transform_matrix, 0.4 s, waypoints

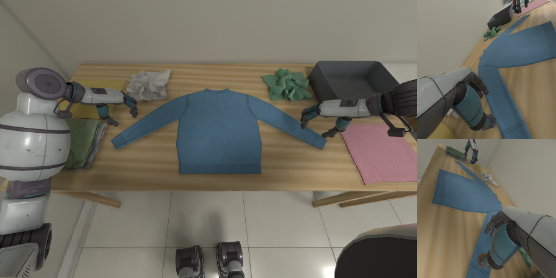R 492 -453 877, 1 0 -100, 68 73 0, 57, tips 21 19 153, 30 96 155, 6 97 155. L 635 295 868, 1 0 -100, -56 83 0, 57, tips 22 -19 153, 30 -96 155, 6 -97 154. Base. Head -6 60. Camera 201 -7 1381, 50 -5 -86, -11 -99 0
right matrix: -0.730 0.684 0.009 0.492 0.684 0.730 -0.004 -0.453 -0.009 0.003 -1.000 0.877; gripper: 0.057; thumb: 0.021 0.019 0.153; index: 0.030 0.096 0.155; middle: 0.006 0.097 0.155
left matrix: -0.830 -0.558 0.006 0.635 -0.558 0.830 0.005 0.295 -0.007 0.001 -1.000 0.868; gripper: 0.057; thumb: 0.022 -0.019 0.153; index: 0.030 -0.096 0.155; middle: 0.006 -0.097 0.154
base: 0.000 0.000 0.000
head: -0.106 1.044

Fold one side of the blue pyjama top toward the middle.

right matrix: -0.927 0.376 0.010 0.495 0.376 0.927 -0.007 -0.499 -0.012 -0.003 -1.000 0.858; thumb: 0.022 0.019 0.153; index: 0.030 0.095 0.155; middle: 0.006 0.096 0.154
left matrix: -0.989 -0.149 -0.006 0.596 -0.149 0.989 0.002 0.325 0.005 0.002 -1.000 0.855; thumb: 0.021 -0.019 0.153; index: 0.030 -0.096 0.154; middle: 0.006 -0.096 0.154
